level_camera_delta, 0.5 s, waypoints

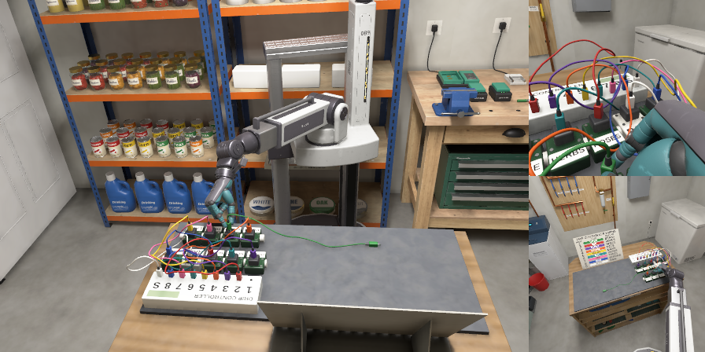R -169 833 1055, 36 81 -47, -79 -1 -61, 0, tips 16 42 121, 16 63 122, 7 33 70, -8 29 64, -17 31 57. Base. Camera 925, -4 54 84, 100 7 0

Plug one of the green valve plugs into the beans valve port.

R500506500500500500500t506533480i506465485m500500500r500500499l501500501 B500500500
